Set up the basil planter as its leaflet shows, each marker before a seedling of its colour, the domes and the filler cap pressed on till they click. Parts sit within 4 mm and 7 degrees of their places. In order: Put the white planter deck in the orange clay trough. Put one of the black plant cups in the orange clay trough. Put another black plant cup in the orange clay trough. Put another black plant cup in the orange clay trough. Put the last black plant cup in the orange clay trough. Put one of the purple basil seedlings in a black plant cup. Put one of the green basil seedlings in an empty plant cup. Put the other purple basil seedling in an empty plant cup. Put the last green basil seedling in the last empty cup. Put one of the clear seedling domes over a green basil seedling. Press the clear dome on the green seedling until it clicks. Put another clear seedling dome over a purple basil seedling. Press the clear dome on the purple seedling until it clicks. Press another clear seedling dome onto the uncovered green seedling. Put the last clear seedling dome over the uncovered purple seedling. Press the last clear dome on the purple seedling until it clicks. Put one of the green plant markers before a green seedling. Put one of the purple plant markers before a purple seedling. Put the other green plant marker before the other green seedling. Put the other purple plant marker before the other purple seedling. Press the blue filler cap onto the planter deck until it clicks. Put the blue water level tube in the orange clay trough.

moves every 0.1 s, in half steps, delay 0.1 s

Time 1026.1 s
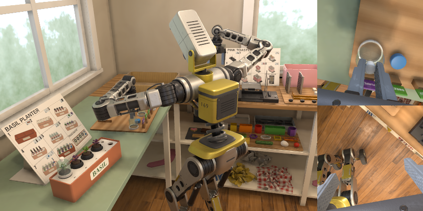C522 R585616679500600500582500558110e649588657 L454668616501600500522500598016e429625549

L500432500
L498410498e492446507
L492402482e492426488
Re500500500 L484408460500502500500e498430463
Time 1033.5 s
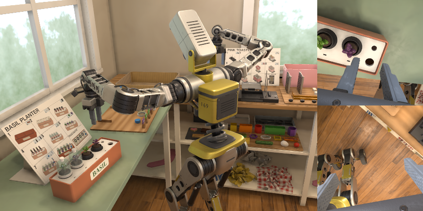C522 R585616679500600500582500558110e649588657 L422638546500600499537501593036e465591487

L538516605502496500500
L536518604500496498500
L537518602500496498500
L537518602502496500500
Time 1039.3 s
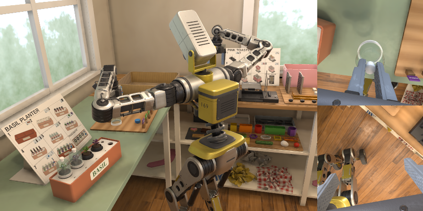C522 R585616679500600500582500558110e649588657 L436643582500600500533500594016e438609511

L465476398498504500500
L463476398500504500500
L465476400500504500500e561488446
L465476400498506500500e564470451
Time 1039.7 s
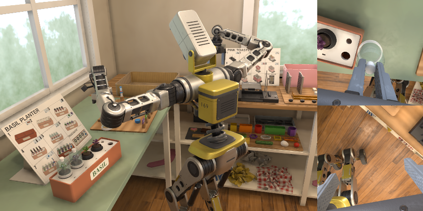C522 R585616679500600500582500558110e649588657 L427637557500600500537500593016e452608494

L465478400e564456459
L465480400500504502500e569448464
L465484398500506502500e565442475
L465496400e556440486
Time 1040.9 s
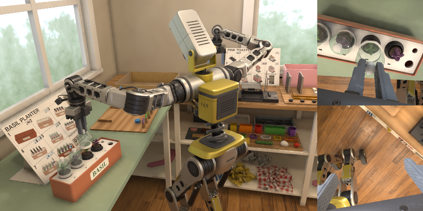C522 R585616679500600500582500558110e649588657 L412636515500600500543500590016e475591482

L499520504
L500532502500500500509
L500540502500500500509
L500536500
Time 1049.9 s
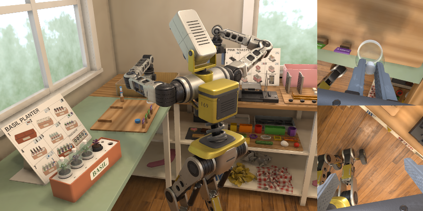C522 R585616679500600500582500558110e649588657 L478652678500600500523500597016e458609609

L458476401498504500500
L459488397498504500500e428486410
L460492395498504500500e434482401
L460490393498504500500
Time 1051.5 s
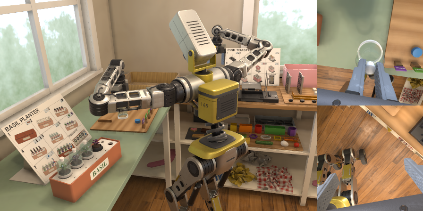C522 R585616679500600500582500558110e649588657 L443639590500600500534500594016e432608523

L459490397
L459488397498504500500
L459488397498504500500
L461490397498504500500
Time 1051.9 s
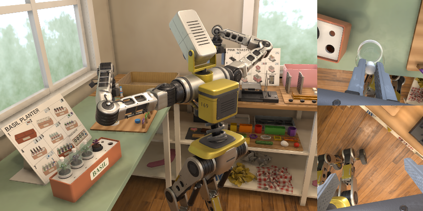C522 R585616679500600500582500558110e649588657 L434636567501600500538500593016e445609501

L459492397500504500500e571488440
L459494397500504502500e573470447
L461496399498504502500e574458453
L467500417498504502500e560456468
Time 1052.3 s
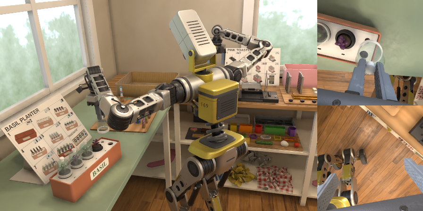C522 R585616679500600500582500558110e649588657 L425635545501600500540500591016e460606488

L478506444e543460483
L488508469500502500500e526472491
L494504489e511490496
hold
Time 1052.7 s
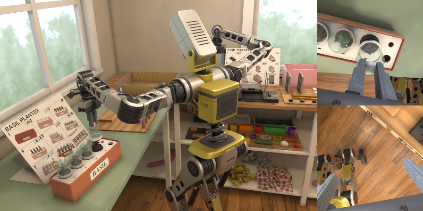C522 R585616679500600500582500558110e649588657 L420636531501600499542500591016e470598483

L500500500
hold
L500506500500500502509
L500514502e507494497
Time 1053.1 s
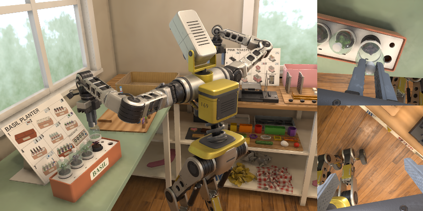C522 R585616679500600500582500558110e649588657 L420636531500600499543500590016e470598483

L500524502502500500509e511484498
L500536500502500500509e513482499
L500538500500500500500e509496496
L500530500500500500509e502502498
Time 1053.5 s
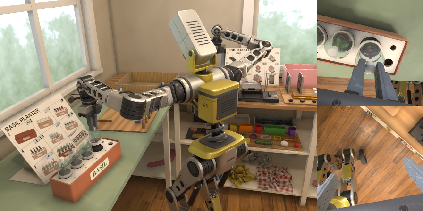C522 R585616679500600500582500558110e649588657 L420642531500600500543500590017e472595482

L500520500
L500512500
L500508500
L500506500
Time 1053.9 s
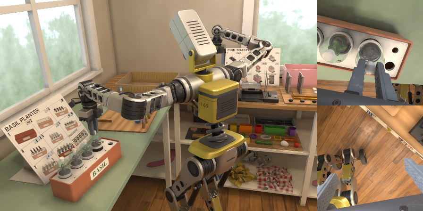C522 R585616679500600500582500558110e649588657 L419646531500600500543500590017e472596482

L500504500
L500504500
hold
L500502500
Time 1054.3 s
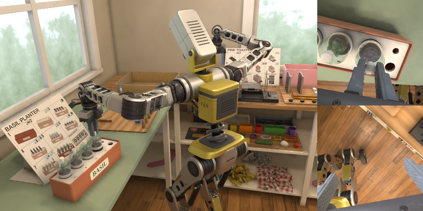C522 R585616679500600500582500558110e649588657 L419647531500600500543500590017e472596482

hold
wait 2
L500502500
hold
hold
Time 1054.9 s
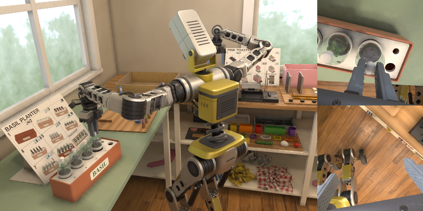C522 R585616679500600500582500558110e649588657 L419647531500600500543500590017e472596482

hold
L500500500500500500510
L500500500500500500507
hold
hold
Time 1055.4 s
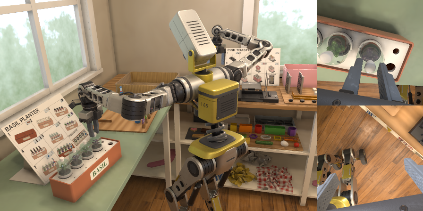C522 R585616679500600500582500558110e649588657 L419648531500600500543500590024e472596482

L500506500
L502516500
L502522500
L500522500
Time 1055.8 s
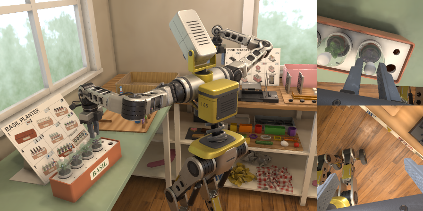C522 R585616679500600500582500558110e649588657 L420649531499600500543500590024e473596482

L500526500
hold
hold
L500508500
L500488500501500496509
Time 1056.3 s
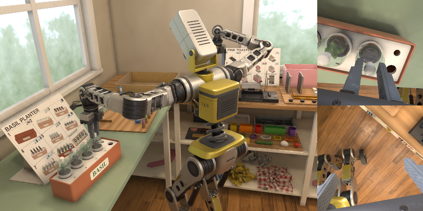C522 R586616679500600500582500558110e649588657 L420650531498600500542501591024e473596482

L502452502
L505424513500500500504
L519446545500498500500
L530484578500496500500e459506520
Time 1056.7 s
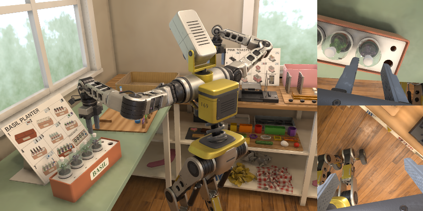C522 R585616679500600500582500558110e649588657 L420641532499600500542501591038e472595483

L537510594500494500500e447514525
L538520596500494500500
L541524595500494498500
L541524595500494498504
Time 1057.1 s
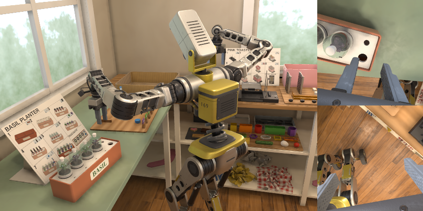C522 R585616679500600500582500558110e649588657 L426640548499600499539501592038e461597488

L543524593502494500500
L543524591502494500500
L545524592500494498500
L545524594500494498500
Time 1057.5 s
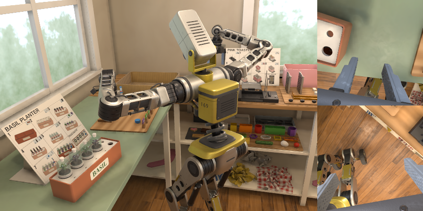C522 R585616679500600500582500558110e649588657 L437646571499600499535501594042e446603501

L547524592502494500500
L550524591502494500504
L550524589500494500500e464548617
L550524589500494500504e474526609
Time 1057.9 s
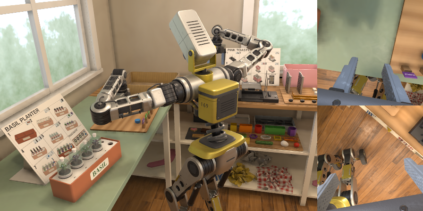C522 R585616679500600500582500558110e649588657 L447651591500600500531500595043e432618524

L552524589502496500500e483506605
L552524587502496500500e491494605
L555524586500494500500e498488604
L555528586500494498500e506492602
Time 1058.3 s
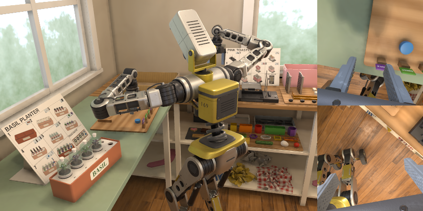C522 R585616679500600500582500558110e649588657 L459656610499600499527501596047e428621548

L554532581502494498500e514506593
L547534574502496500503
L535532553502498500500
L520528529
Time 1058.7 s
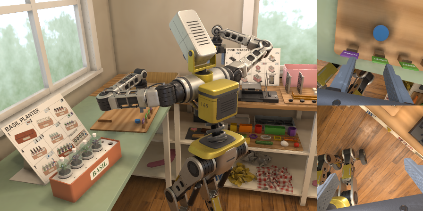C522 R585616679500600500582500558110e649588657 L470663628499600499523501597050e431621569

L508516510502498498500
hold
L500500500500500500500
hold
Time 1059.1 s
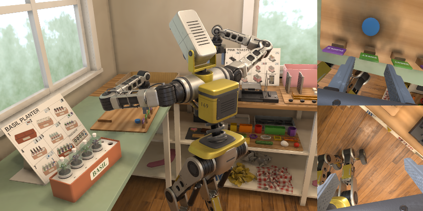C522 R585616679500600500582500558110e649588657 L473667631500600500522500598050e433623573

hold
hold
L498514498500500498500
L497530495
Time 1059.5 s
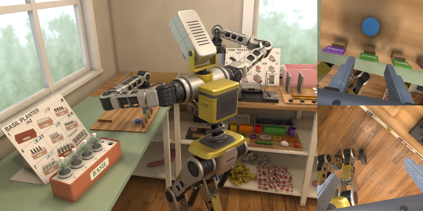C522 R585616679500600500582500558110e649588657 L473667631500600500522500598050e433623573

L497538497
L498534500
L500520500
hold
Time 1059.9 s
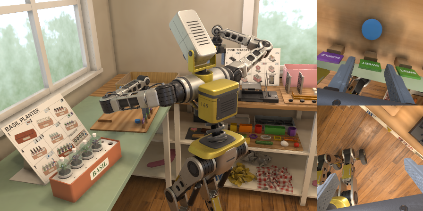C522 R585616679500600500582500558110e649588657 L473674631500600500522500598050e433627571

L500500500
hold
L500500500500500500474
hold
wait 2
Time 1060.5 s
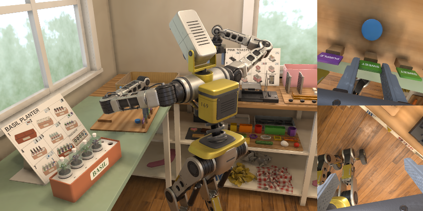C522 R585616679500600500582500558110e649588657 L473674631500600500522500598036e433627571

L500498500
L500486500
L500472500
L500458500
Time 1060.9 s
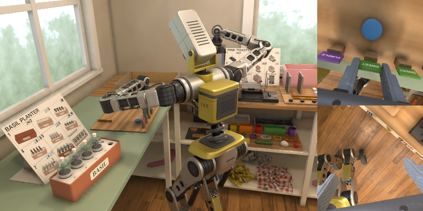C522 R585616679500600500582500558110e649588657 L473672631500600500522500598035e433627571

L497450495
L480450471500502500500
L462452442
L449458423500504500500
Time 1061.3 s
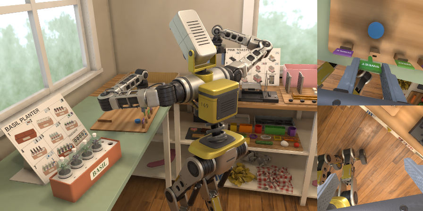C522 R585616679500600500582500558110e649588657 L470662627500600500523500597035e431622569

L447466415
L448470413498504500500e490472387
L448472411498504500500
L448472411498504500500
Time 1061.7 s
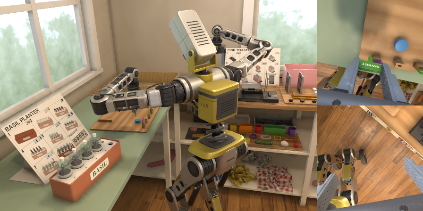C522 R585616679500600500582500558110e649588657 L459655611500600501525499597035e428617548

L448472411500504500500
L450472409500504500500
L451472407498504500500
L453472408498504500500
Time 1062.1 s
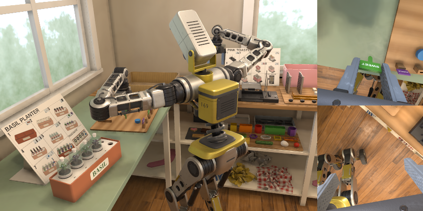C522 R585616679500600500582500558110e649588657 L448649591501600501528499596035e432612523

L455472408498504502500
L455472406500504502500
L457472407500504500500
L459472405
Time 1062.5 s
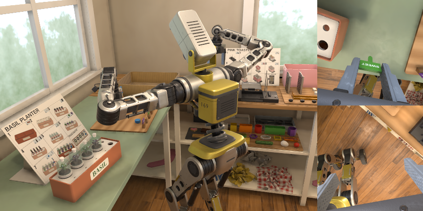C522 R585616679500600500582500558110e649588657 L437642568500600501531499595035e445607502

L459474405498504500500
L462474404e571468448
L462472404500504502500e575448457
L464470402500506502500e577438466
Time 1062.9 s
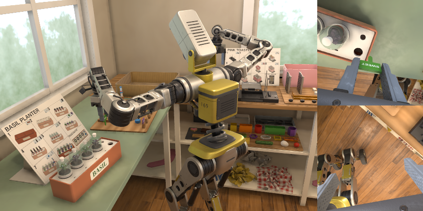C522 R585616679500600500582500558110e649588657 L428636548501600501533499594035e459603488

L466472402e570436479
L466472402498504500500e560440489
L468472403498504502500e544462493
L469472401500504502500
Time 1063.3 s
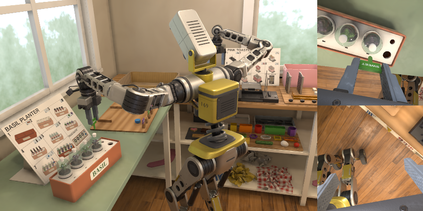C522 R585616679500600500582500558110e649588657 L420630526501600500537499593035e475590483

L471474399500504500500
L473474400498504500500
L473478400498504500500
L475484398498504502500
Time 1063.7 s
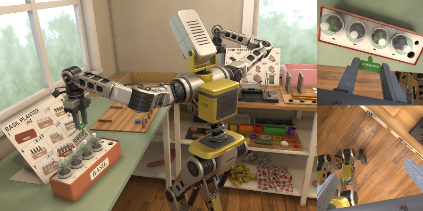C522 R585616679500600500582500558110e649588657 L414624504501600501539499592035e479588482

L475496398500504500500e501490504
L478520403498504500500e497488505
L482544416498504502500e496506499
L489574448
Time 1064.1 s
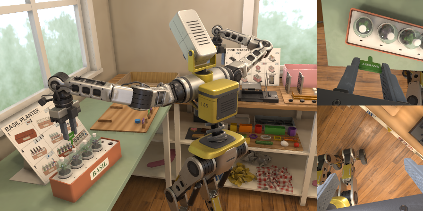C522 R585616679500600500582500558110e649588657 L409625483501600501542499591035e479586482

L495598478
L498606498
L500600502
L500574502e500536492
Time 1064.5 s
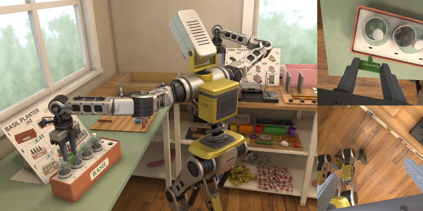C522 R585616679500600500582500558110e649588657 L408645478500600500543500590035e480593480

L500548502e497524495
L500522502e500510498
L500506500
L500500500
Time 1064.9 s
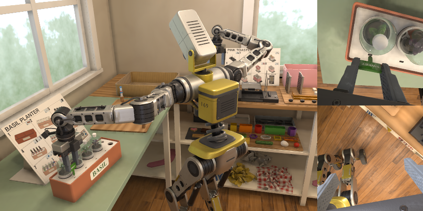C522 R585616679500600500582500558110e649588657 L408654478500600500543500590035e480598479

hold
hold
L502504500
L502508498
L502512498
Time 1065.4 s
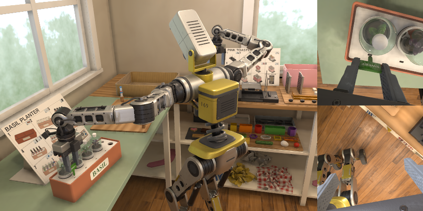C522 R585616679500600500582500558110e649588657 L408655478500600500543500590035e480599479

L500512498
L500508500
L498504502
hold
L495504503
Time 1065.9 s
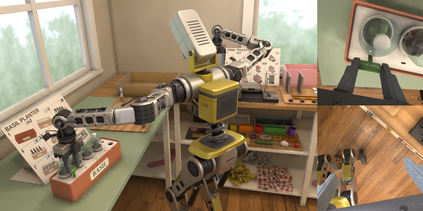C522 R585616679500600500582500558110e649588657 L408657478500600500543500591035e480599479

L495506503
L498508502
L500506500
L502508500
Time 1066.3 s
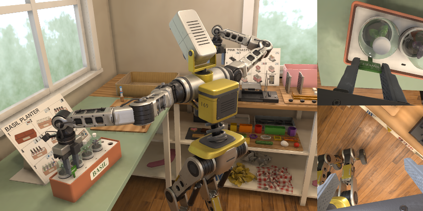C522 R585616679500600500582500558110e649588657 L408658478500600500543500591035e480599479

L502510500
L500510500
L500510500
L500512500
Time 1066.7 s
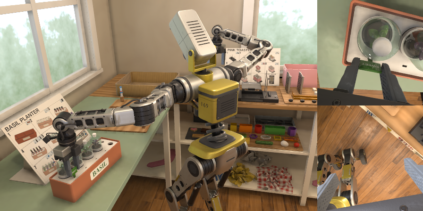C522 R585616679500600500582500558110e649588657 L408660478500600500543500590035e480600478

L500512500
L500512500
L500512500
hold
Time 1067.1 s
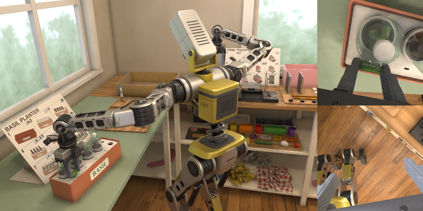C522 R585616679500600500582500558110e649588657 L408662478500600500543500590035e480601478

hold
L500500500
hold
L500500500500500500511
hold
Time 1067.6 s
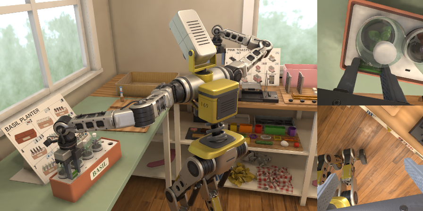C522 R585616679500600500582500558110e649588657 L408663478500600500543500590035e480601478

hold
hold
hold
L500488500
L500472500
